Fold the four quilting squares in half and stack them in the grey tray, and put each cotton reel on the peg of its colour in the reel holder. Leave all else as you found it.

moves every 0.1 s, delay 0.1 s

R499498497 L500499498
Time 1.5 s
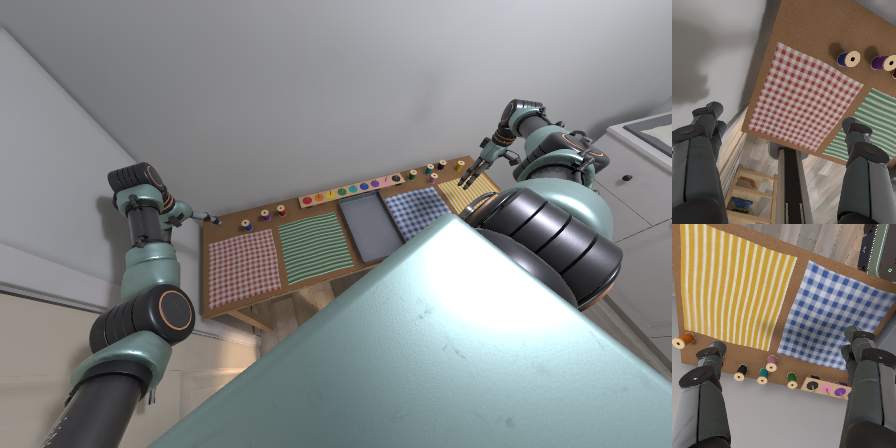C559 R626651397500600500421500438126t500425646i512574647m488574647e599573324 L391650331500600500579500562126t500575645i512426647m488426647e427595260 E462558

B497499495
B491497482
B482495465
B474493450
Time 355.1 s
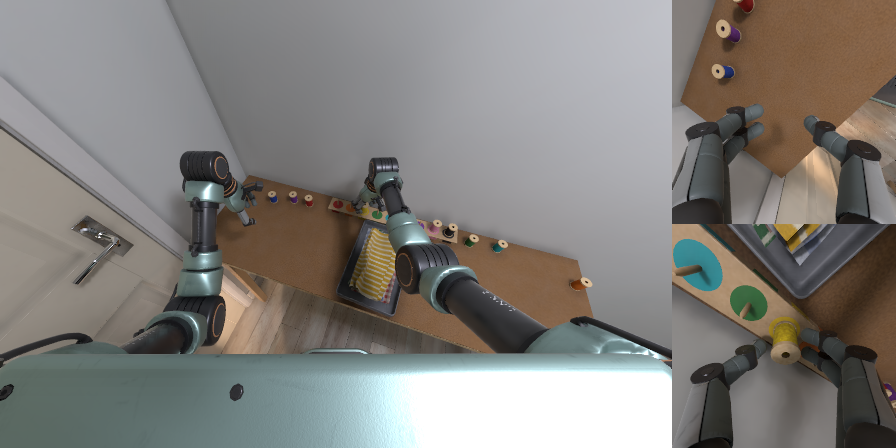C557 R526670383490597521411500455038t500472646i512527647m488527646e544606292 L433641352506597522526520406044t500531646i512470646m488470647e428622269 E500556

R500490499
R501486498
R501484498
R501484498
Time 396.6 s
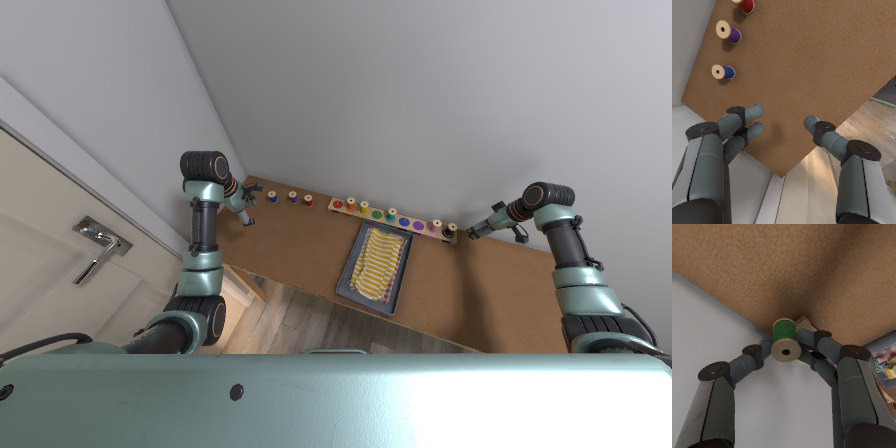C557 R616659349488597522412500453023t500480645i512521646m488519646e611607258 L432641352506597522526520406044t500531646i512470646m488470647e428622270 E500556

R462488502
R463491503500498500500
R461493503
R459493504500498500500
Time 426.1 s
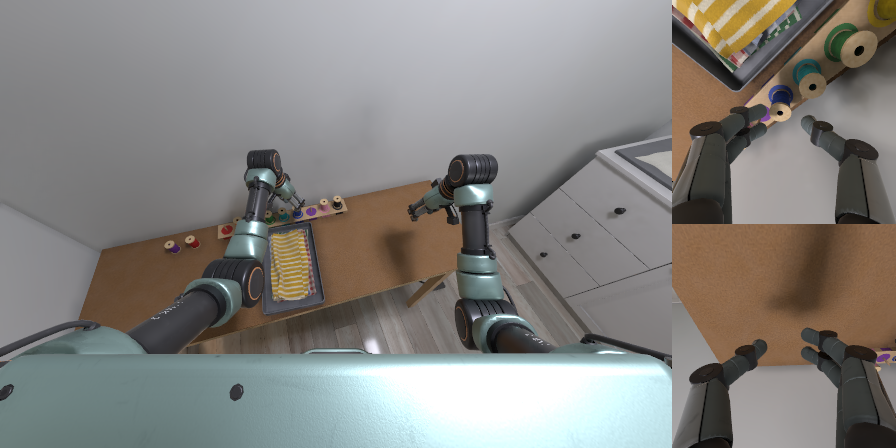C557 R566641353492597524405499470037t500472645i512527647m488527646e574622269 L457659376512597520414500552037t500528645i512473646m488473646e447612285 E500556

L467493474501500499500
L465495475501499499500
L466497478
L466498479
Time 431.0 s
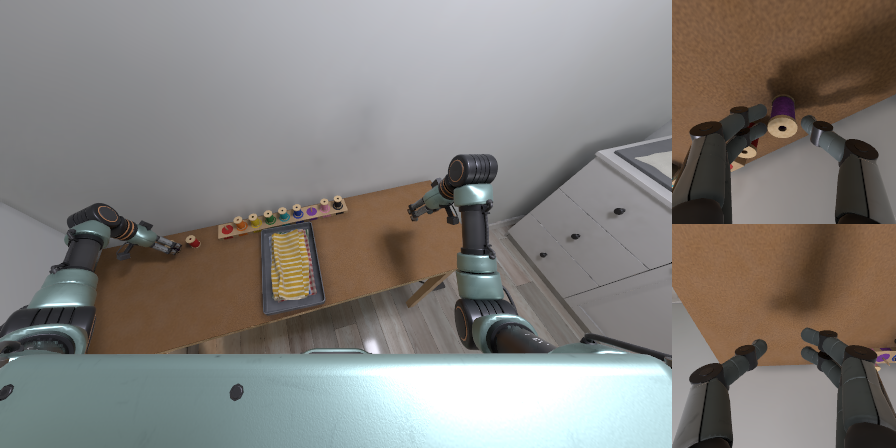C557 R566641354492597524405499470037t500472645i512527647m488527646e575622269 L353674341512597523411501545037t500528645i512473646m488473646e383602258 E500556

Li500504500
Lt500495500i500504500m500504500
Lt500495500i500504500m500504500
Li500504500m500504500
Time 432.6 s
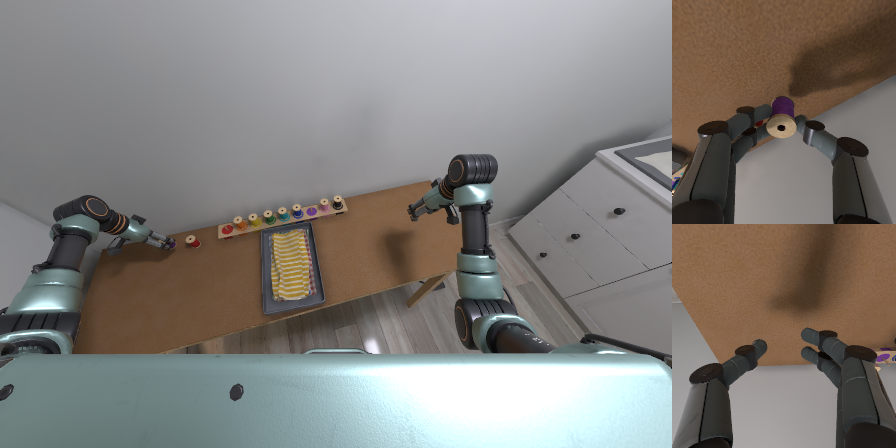C557 R566641354492597524405499470037t500472645i512527647m488527646e575622269 L354665341512597523411500545022t500519645i512479647m488481646e380600256 E500556

L513480497499501500500
L522480496499501501500m500506499
L529482496499501501500i500509498
L532486498499501501500i500509497
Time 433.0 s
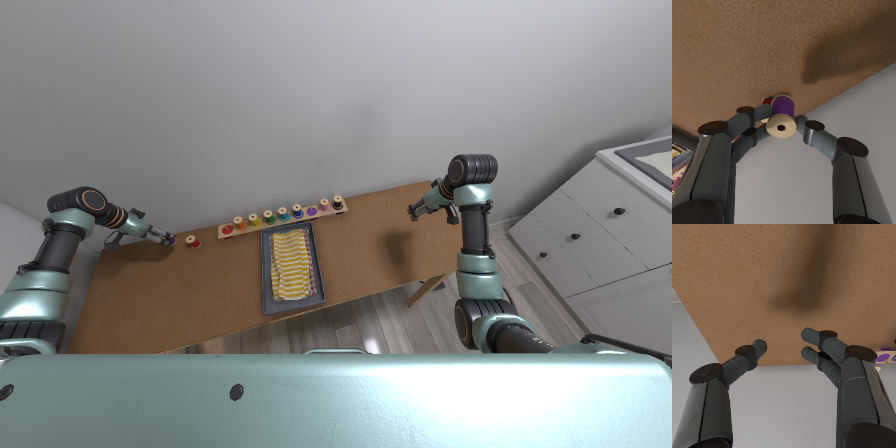C557 R567641354492597524405499470037t500472645i512527647m488527646e575622269 L360657340511597522411500546022t500519645i512479647m488481646e378598252 E500556

L532490500499501500500t500490497m500507498
L534493502499502500500i500510497
L535494503500502500500t500489496
L536495505
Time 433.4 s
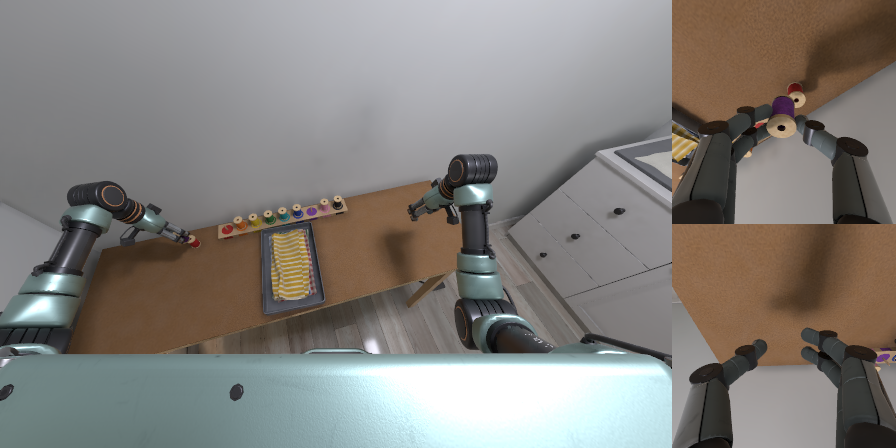C557 R566641354492597524405499470037t500472645i512527647m488527646e575622269 L375653341510597520412500548021t500519646i512480647m488481646e379600250 E500556

L538495505500501500500
L540495506500502500500
L541496506500502500500
L542496507500502499500
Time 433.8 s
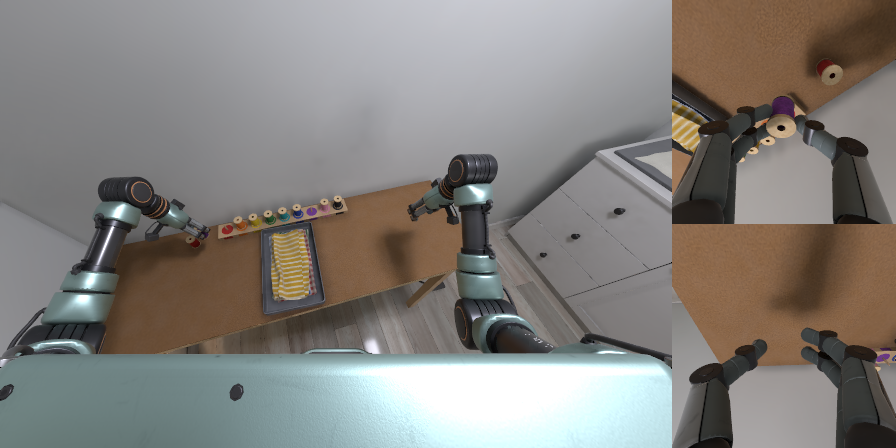C557 R566641354492597524404499470037t500472645i512527647m488527646e575622269 L391652343511597520413499550021t500519645i512480647m488481646e386607253 E500556

L543496508500502499500
L543498508500502500500
L543498509
L542498510500502500500
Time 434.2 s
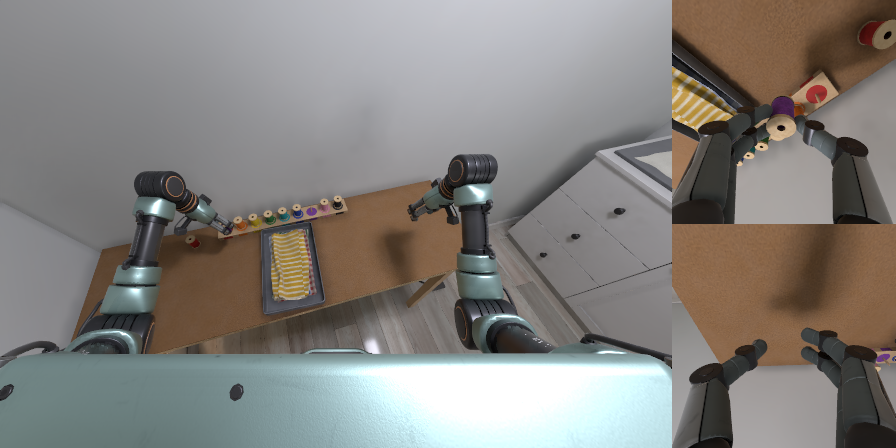C557 R566641354492597524404499470037t500472645i512527647m488527646e574622269 L409651347512597520414500552021t500519645i512480647m488481646e400616258 E500556

L541498511
L541499512500502500500
L539500513
L539500514500501500500
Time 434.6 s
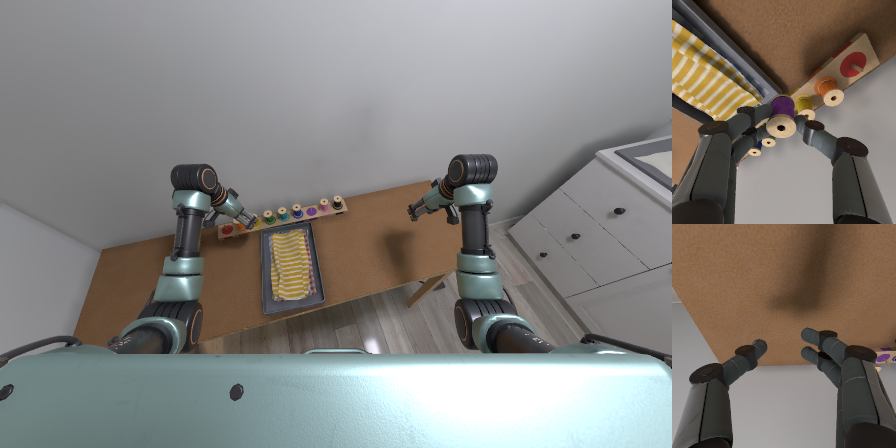C557 R566641354492597524404499470037t500472645i512527647m488527646e574622269 L427651353513597520416500554021t500519645i512480647m488481646e418621266 E500556

L537499516500502500500
L536499517
L536500517500501500500
L534500517500501501500
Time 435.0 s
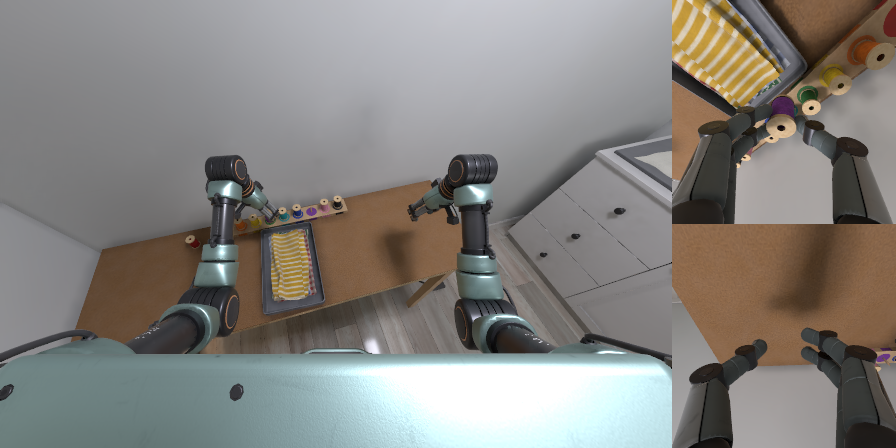C557 R566641353492597524404499470037t500472645i512527647m488527646e574622269 L443651361513597519417500556021t500519645i512480647m488481646e435621273 E500556

L533500517501502500500
L530500516
L528500515500501500500
L526500515500501500500
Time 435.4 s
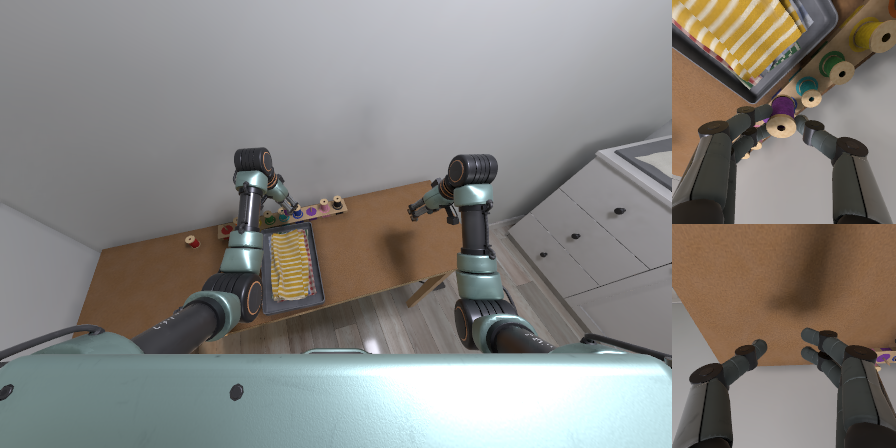C557 R566641353492597524405499470037t500472645i512527647m488527646e574622269 L457652368513597519418500558021t500519645i512480647m488481646e447616280 E500556

L525501516501501500500
L524502518501501500500
L523503519
L519505517500501500500
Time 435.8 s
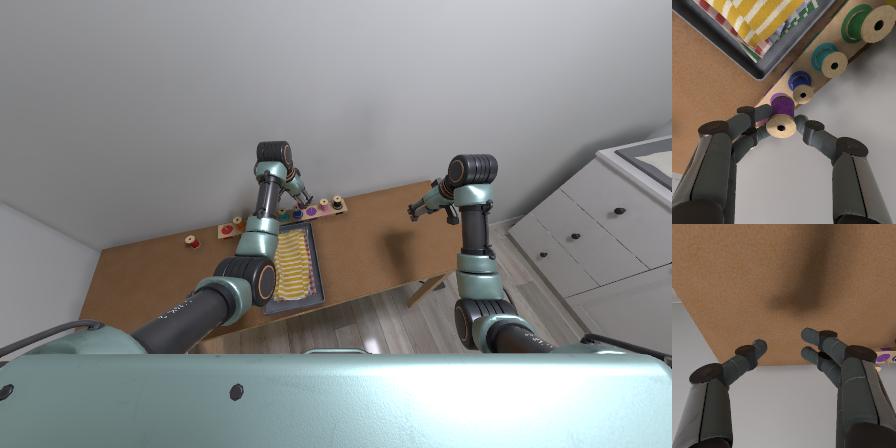C557 R566641353492597524404499470037t500472645i512527647m488527646e574622269 L468653376513597518419500559021t500519645i512480647m488481646e454610286 E500556

L515506514
L508507509
L504507504
L501508500
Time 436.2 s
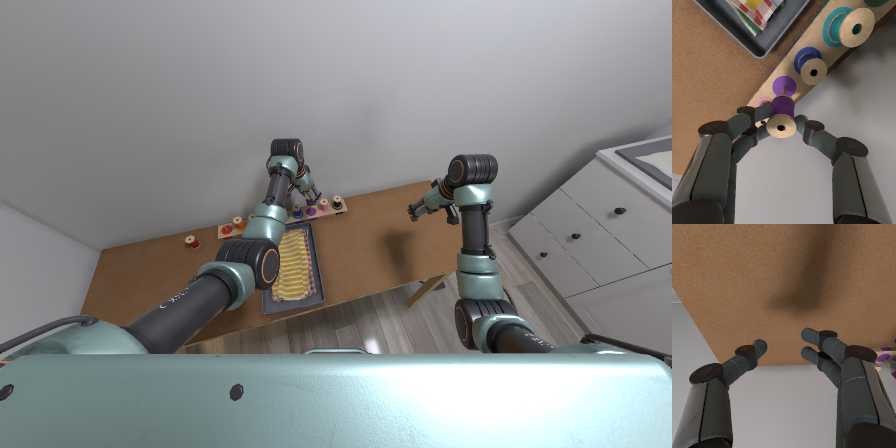C557 R566641353492597524405499470037t500472645i512527647m488527646e574622269 L474656382513598518420500560021t500519645i512480647m488481646e456604292 E500556

L500508499
L499506499
hold
hold
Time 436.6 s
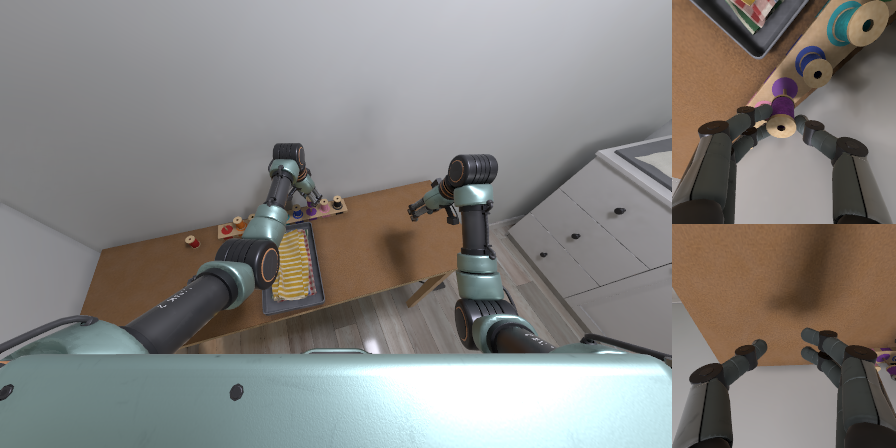C557 R566641353492597524405499470037t500472645i512527647m488527646e574622269 L474660382513597518420500560021t500519645i512480647m488481646e456603292 E500556

hold
hold
hold
L498499499
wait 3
L499499498
L498500498
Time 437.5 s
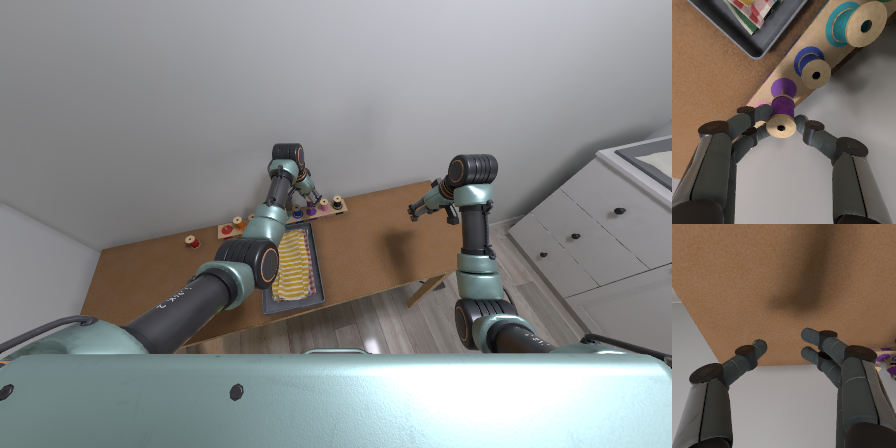C557 R566641353492597524405499470037t500472645i512527647m488527646e574622269 L474660382513597518420500560021t500519645i512480647m488481646e456603292 E500556

L498501498
L498502499
L499503499
L499503499
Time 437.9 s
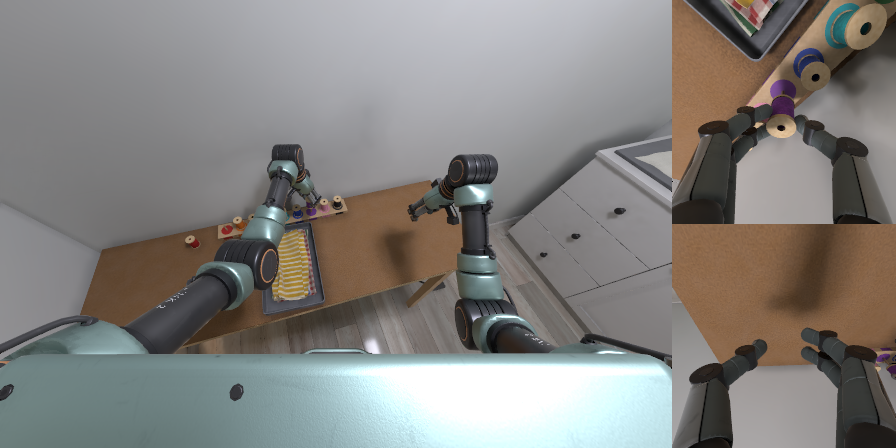C557 R566641353492597524405499470037t500472645i512527647m488527646e574622269 L473661382513597518420500560021t500519645i512480647m488481646e455604292 E500556

L500504498
L499504498
L499504499
L499504499
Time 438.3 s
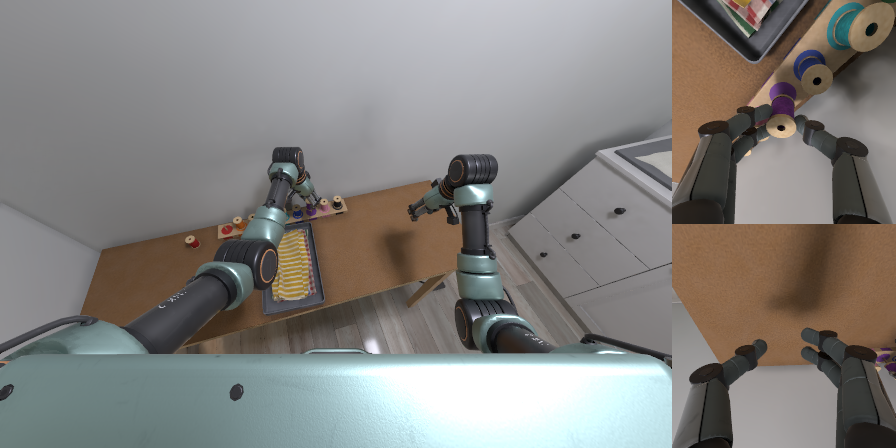C557 R566641353492597524405499470037t500472645i512527647m488527646e574622269 L473663382513597518420500560021t500519645i512480647m488481646e455604292 E500556

L500504499
L500504499
L500504499t500490496m500508497
L499504498
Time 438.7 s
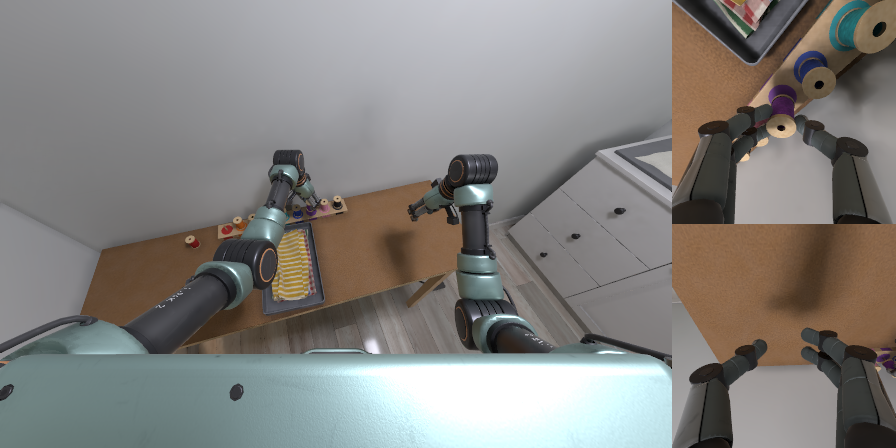C557 R566641353492597524405499470037t500472645i512527647m488527646e574622269 L473665382513597518420500560021t500519645i512480647m488481646e455604292 E500556

L499503498
L500504499
L500504499
L499504499
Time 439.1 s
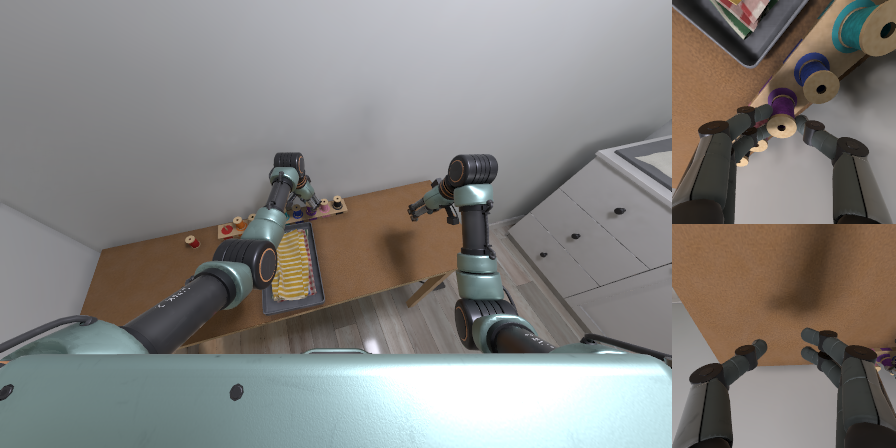C557 R566641353492597524405499470037t500472645i512527647m488527646e574622269 L473667382513597518420500560021t500519645i512480647m488481646e455603293 E500556

L499504499
L500503499
L500502498
hold
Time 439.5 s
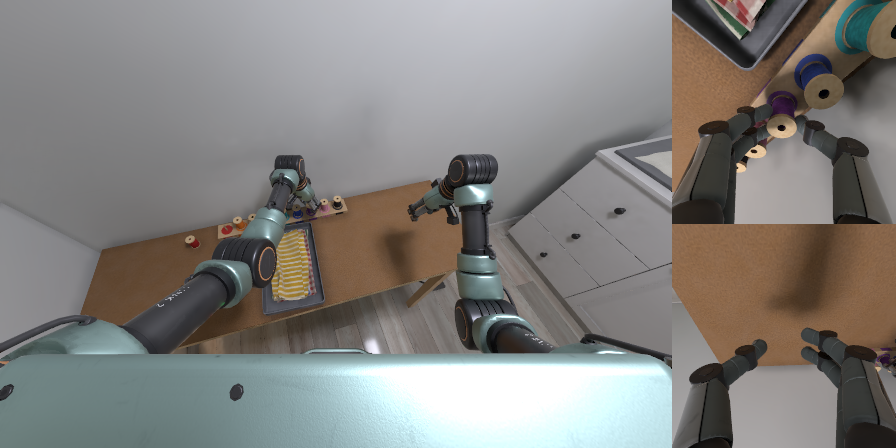C557 R566641353492597524405499470037t500472645i512527647m488527646e574622269 L473669383513597518420500560021t500519645i512480647m488482646e454603293 E500556

hold
L500501498500501500500t500492498i500507498m500505499
Lt500497499i500503499m500502499
Lt500501500i500499500m500499500
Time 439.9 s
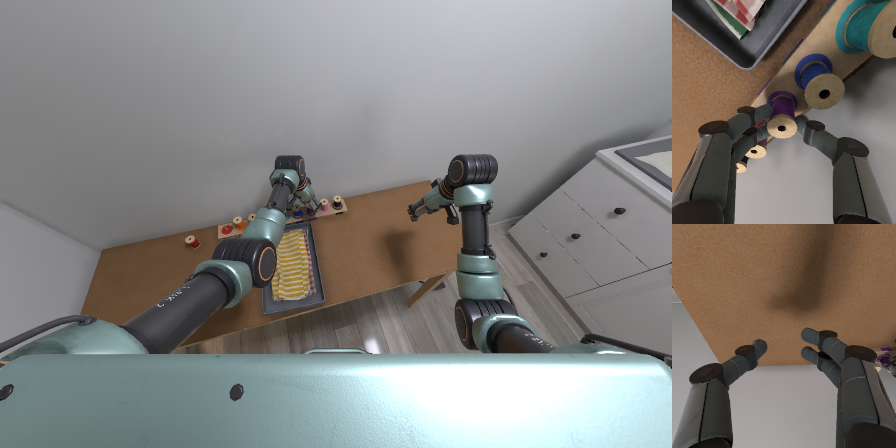C557 R566641353492597524405499470037t500472645i512527647m488527646e574622269 L473670383513597518420499560021t500519645i512480647m488482646e454603293 E500556

L499501498t500502500i500498500m500498500
Lt500503500i500496500m500496500
Lt500504500i500495500m500496500
Lt500506500i500495500m500494500
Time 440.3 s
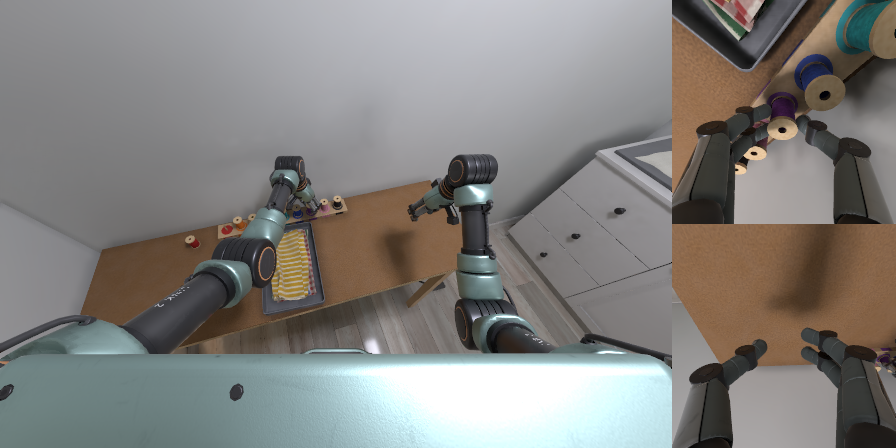C557 R566641353492597524405499470037t500472645i512527647m488527646e574622269 L473670382513597518420500560026t500522646i512478647m488479646e454603293 E500556

hold
hold
hold
L500497499
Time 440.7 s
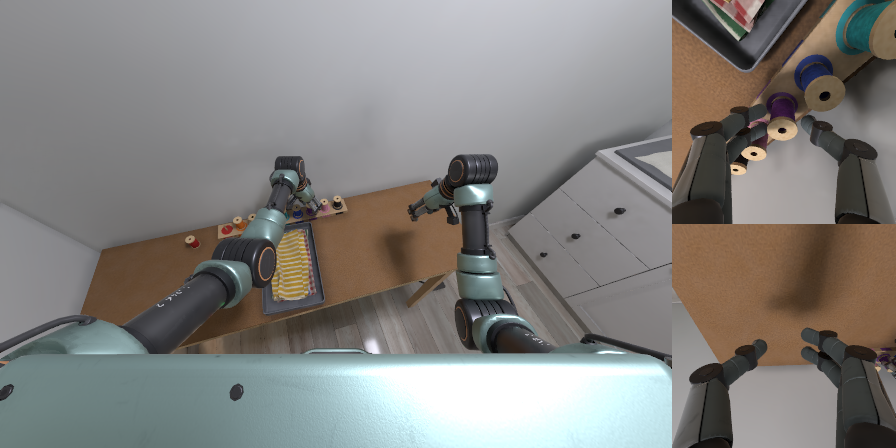C557 R566641353492597524405499470037t500472645i512527647m488527646e574622269 L473670382513597518420500560037t500528646i512473647m488474646e454603293 E500556

L500492499
L500487499
L499483498
L499482498
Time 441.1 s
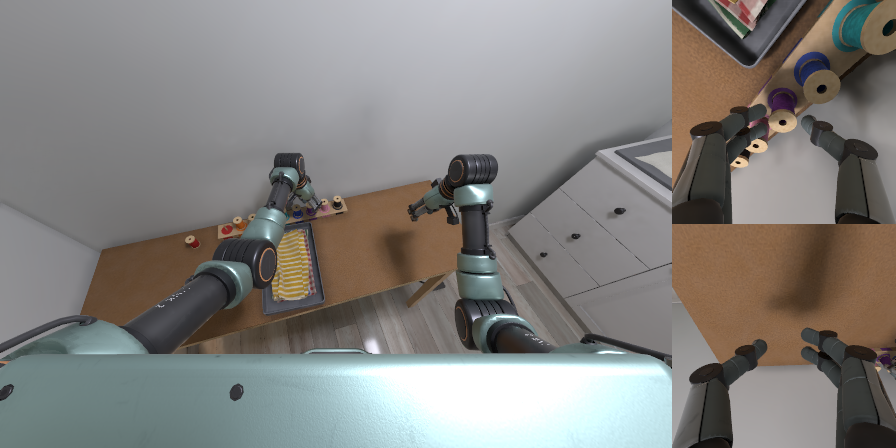C557 R566641353492597524405499470037t500472645i512527647m488527646e574622269 L473667382513597518420500560038t500528646i512473647m488474646e455603293 E500556

L497483497
L494487494501499499500
L486489488
L479490481501500499500
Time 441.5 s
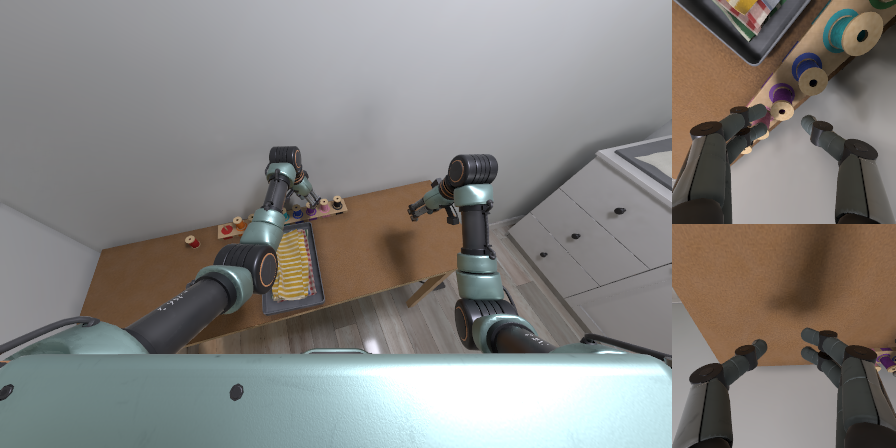C557 R566641353492597524405499470037t500472645i512527647m488527646e574622269 L471660381514597519420500560038t500528646i512473647m488473646e455605291 E500556

L472492477501500499500
L466494475501499499500
L465495476
L467497478
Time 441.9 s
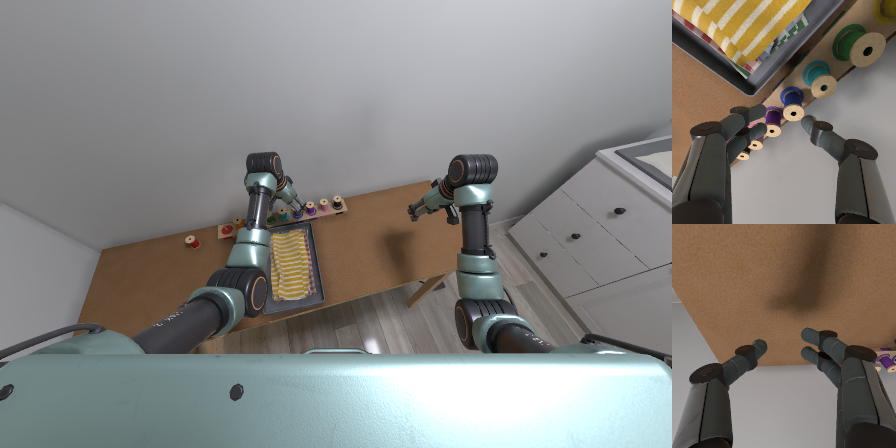C557 R566641353492597524405499470037t500472645i512527647m488527646e574622269 L459657371515597521419500559038t500528646i512473647m488473646e449615282 E500556

L466498479500499500500
L464498479
L463498480
L462498480
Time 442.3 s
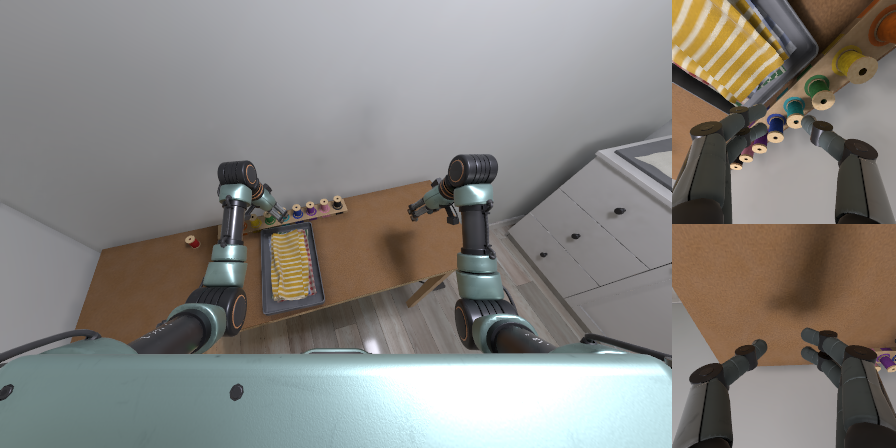C557 R566641353492597524405499470037t500472645i512527647m488527646e574622269 L444656362515596522419499558038t500528646i512473647m488473646e438621274 E500556

L461499481500499500500
L460499482
L459499485499499500500
L459499487
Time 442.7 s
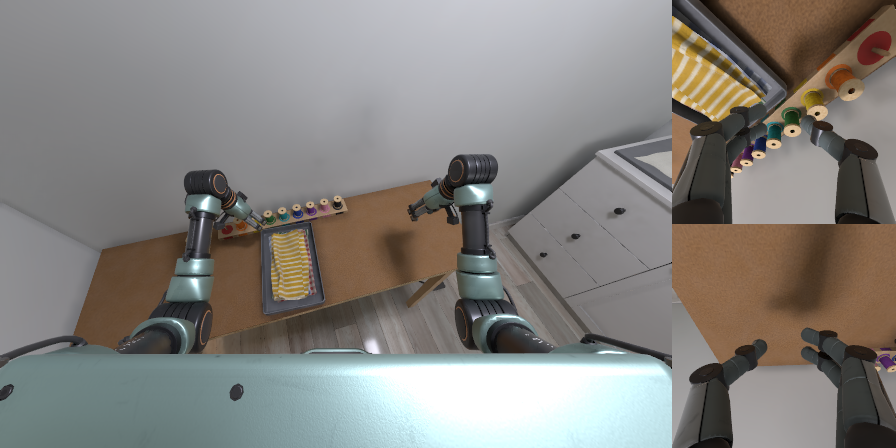C557 R566641354492597524405499470037t500472645i512527647m488527646e574622269 L427656354514597522418499557038t500528646i512473647m488473646e422622266 E500556

L460500488500499500500
L460501489
L460502490500499500500
L459502491
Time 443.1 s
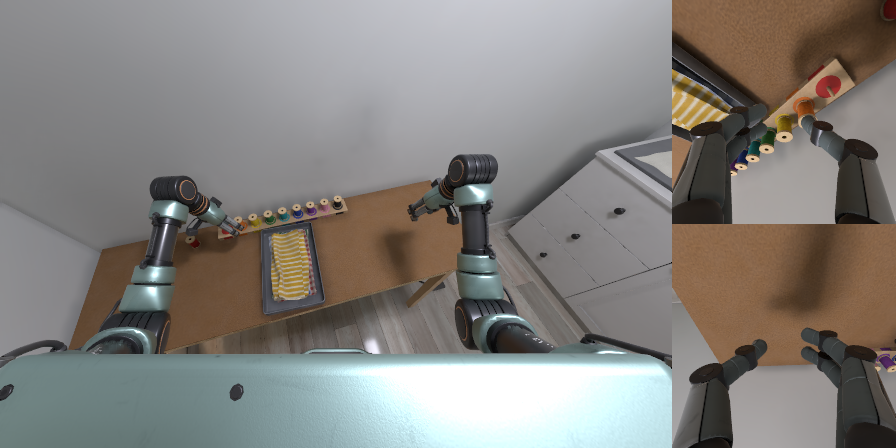C557 R566641354492597524405499470037t500472645i512527647m488527646e574622269 L409657350514597522417500556038t500528646i512473647m488473646e405618260 E500556

L461503492500499500500
L463503493
L466504493500499500500
L469504494
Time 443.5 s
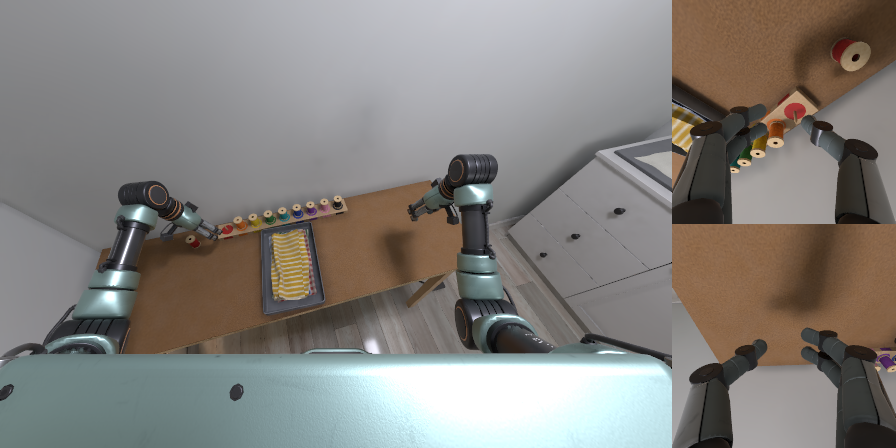C557 R566641354492597524405499470037t500472645i512527647m488527646e575622269 L392659347514597522416500555038t500528646i512473647m488473646e393612255 E500556

L471505496501499500500
L472506497
L475508498
L478509501
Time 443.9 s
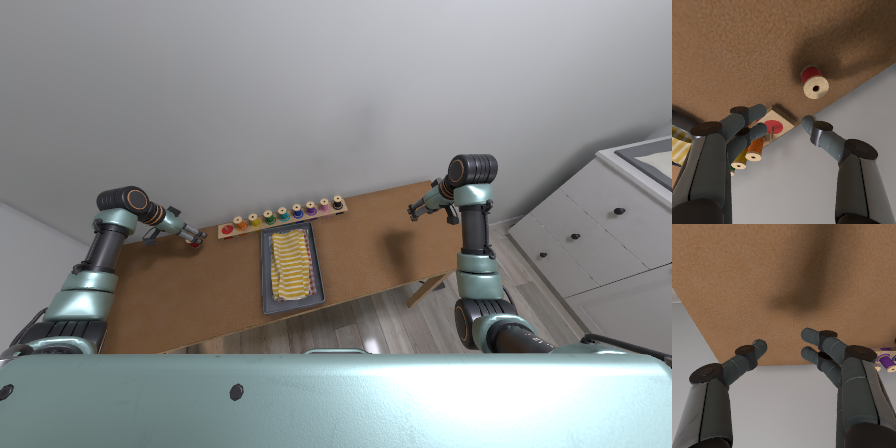C557 R566641354492597524405499470037t500472645i512527647m488527646e575622269 L380662345514596522416500554038t500528646i512473647m488473646e386607254 E500556

L480509502500499501500
L484508502
L487507501
L490505500500500500500
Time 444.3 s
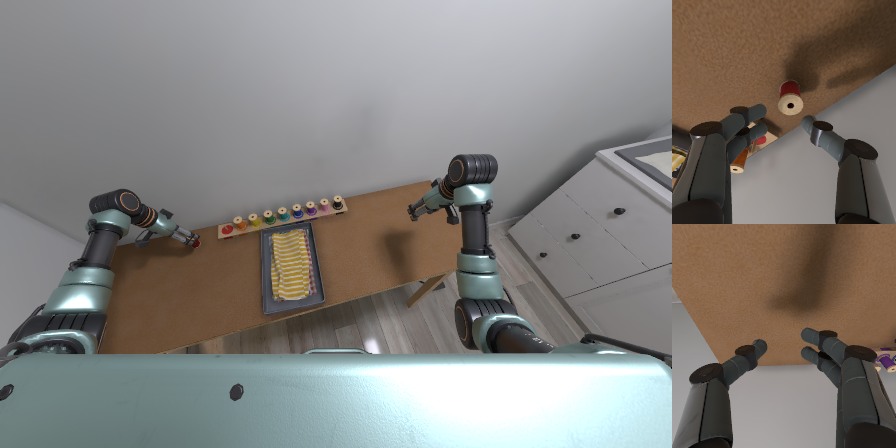C557 R566641354492597524405499470037t500472645i512527647m488527646e575622269 L371666346514597522415500553038t500528646i512473647m488473646e386606256 E500556

L495501500
hold
L501499499
hold
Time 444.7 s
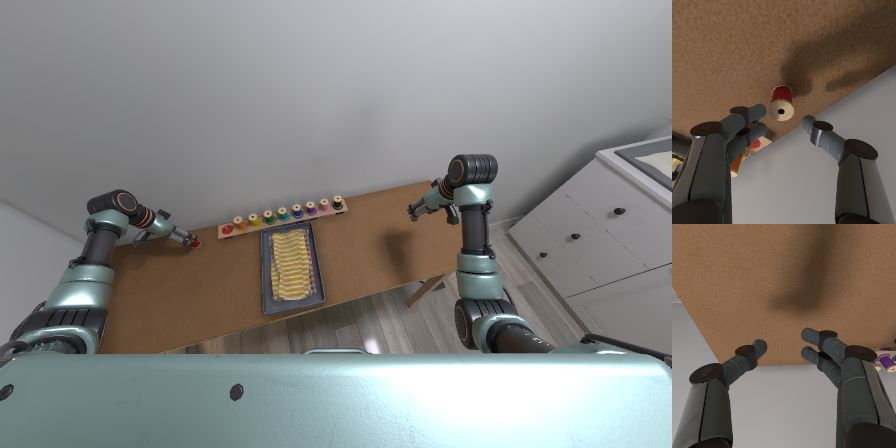C557 R566641354492597524405499470037t500472645i512527647m488527646e575622269 L369667346514597522416500554038t500528646i512473647m488473646e386605258 E500556

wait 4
L501498499
hold
hold
L501499499
hold
hold
L501502499
L501506498
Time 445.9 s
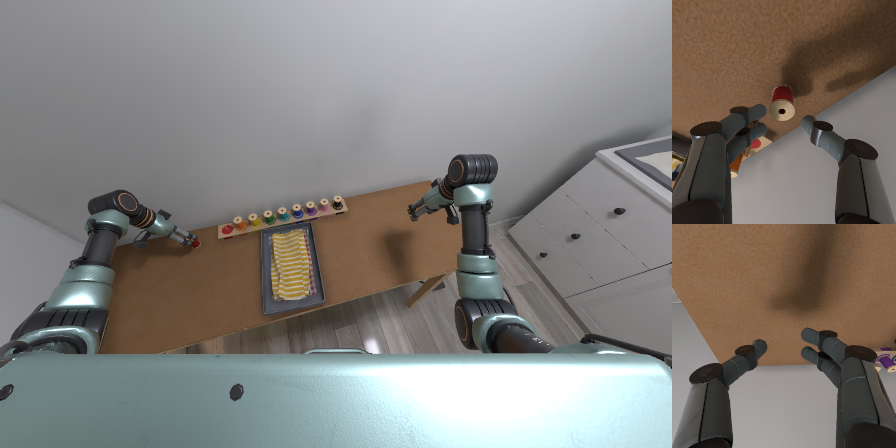C557 R566641354492597524405499470037t500472645i512527647m488527646e575622269 L369667346514597522415500553038t500528646i512473647m488473646e386605258 E500556

L501509498
L501511499
L501510499
L501508499
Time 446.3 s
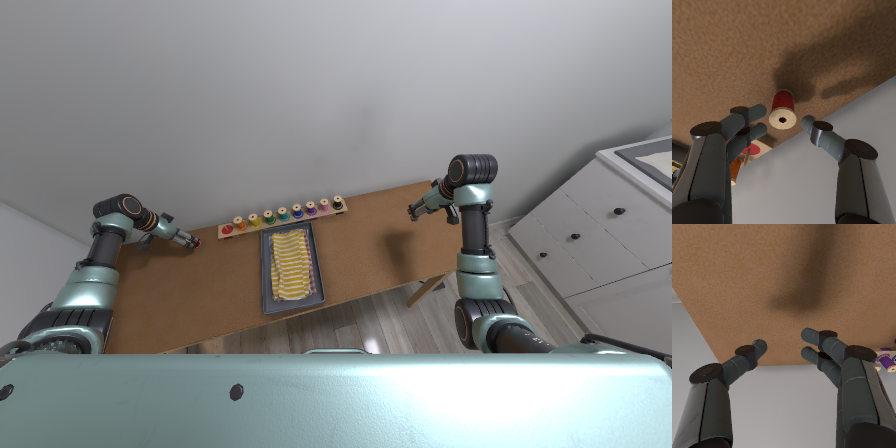C557 R566641354492597524405499470037t500472645i512527647m488527646e575622269 L369672346514597522415500553038t500528646i512473647m488473646e388606259 E500556

hold
L500500499
hold
hold
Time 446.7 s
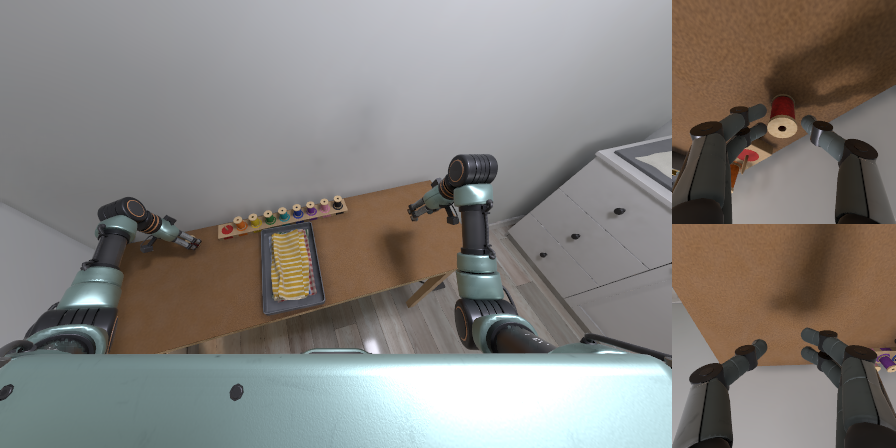C557 R566641354492597524405499470037t500472645i512527647m488527646e575622269 L369674346514597522415500553038t500528646i512473647m488473646e389607259 E500556

Lt500495500i500504500m500503501
Lt500494500i500505500m500504501
Li500505500m500504500
Lt500494500i500505500m500506500
Lt500494500i500505500m500506500
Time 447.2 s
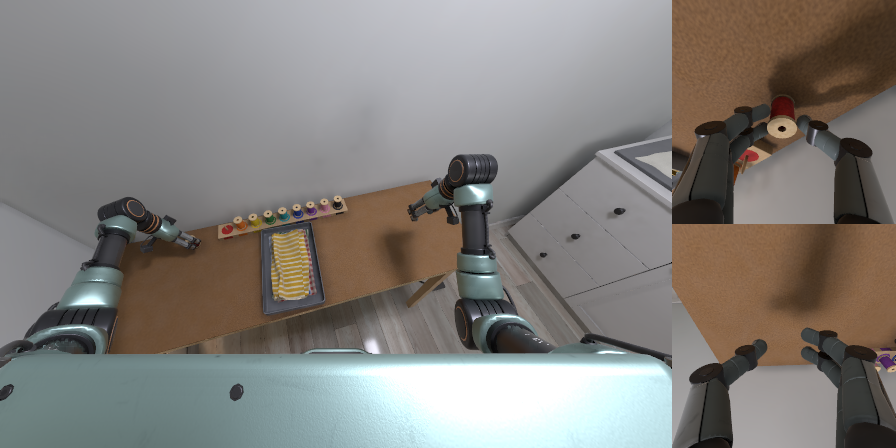C557 R566641354492597524405499470037t500472645i512527647m488527646e575622269 L369674346514597522415500553028t500523646i512477647m488477647e389607259 E500556

Lt500497500i500505500
Lt500500499i500500499m500502500
Lt500494498i500504499m500503499
Lt500489497i500507498m500506498
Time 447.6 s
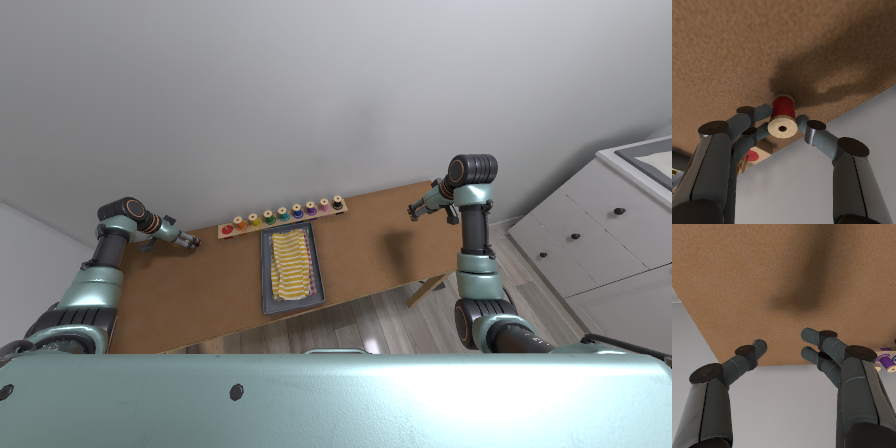C557 R566641354492597524405499470037t500472645i512527647m488527646e575622269 L369674346514597522415500553025t500521646i512479647m488480647e389607259 E500556

Lt500487495i500510497m500508497
L501498499t500488496
L501495499i500510497m500509497
L501491499
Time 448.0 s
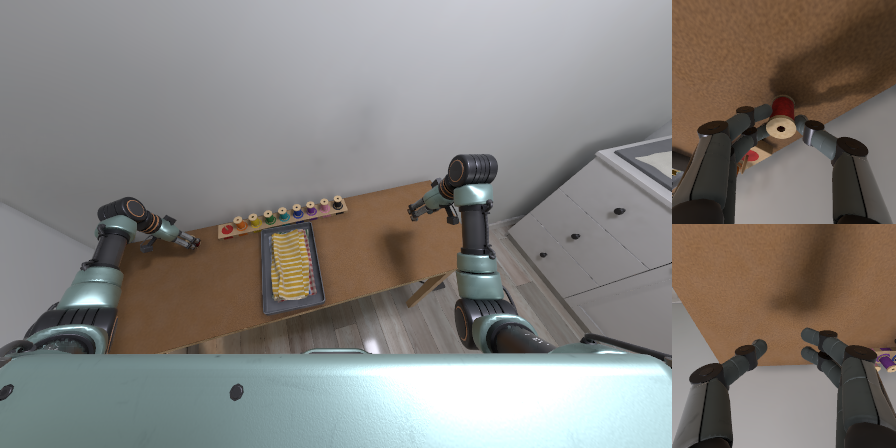C557 R566641354492597524405499470037t500472645i512527647m488527646e575622269 L369674346514597522416500553022t500519645i512479647m488481647e389607259 E500556

L500487499
L500484499
L501483499
L502483499
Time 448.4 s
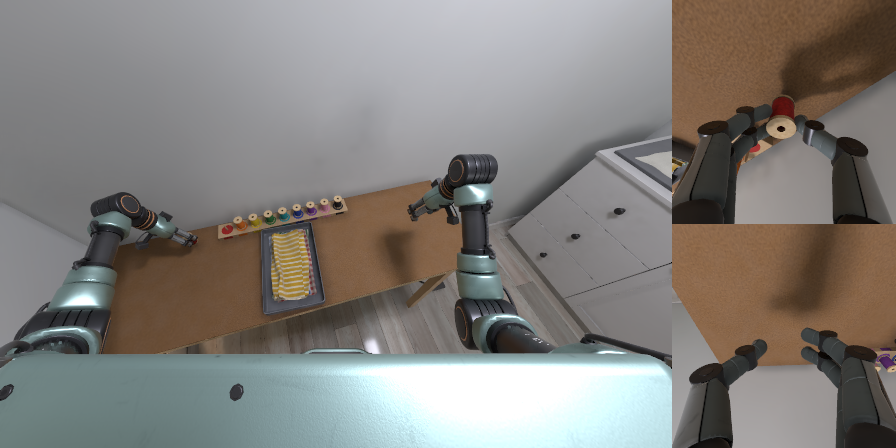C557 R566641354492597524405499470037t500472645i512527647m488527646e575622269 L369668346514597522415500553022t500519645i512479647m488481647e387606258 E500556

L502483499
L504484501
L511485505499501501500
L518486508498502501500
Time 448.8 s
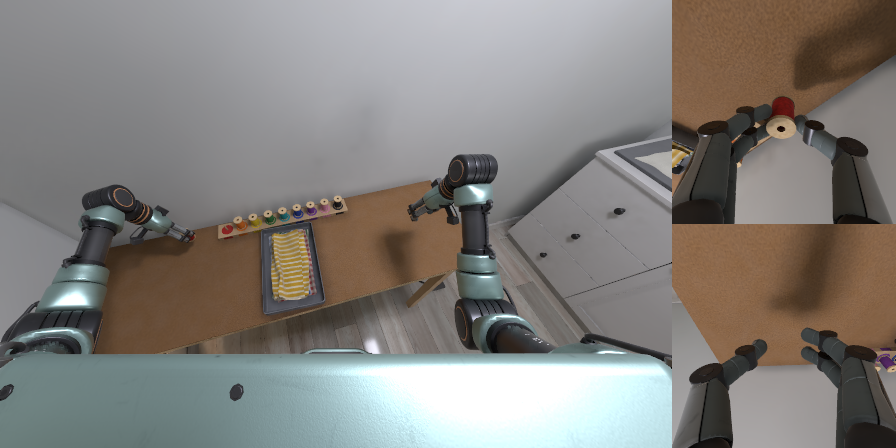C557 R566641354492597524405499470037t500472645i512527647m488527646e575622269 L371662347514597522416500554022t500519645i512479647m488481647e385604257 E500556

L521487510498502501500
L521487510
L521486510499501501500
L520488509500502500500
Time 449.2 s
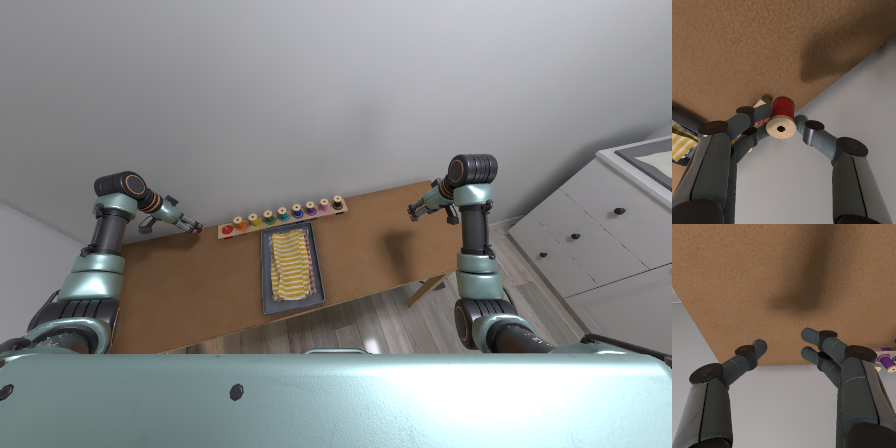C557 R566641354492597524404499470037t500472645i512527647m488527646e574622269 L379657351513597519417500556022t500519645i512479647m488481647e389606262 E500556

L520494509500502500500
L521500509500502500500
L522502510
L522501510500501500500
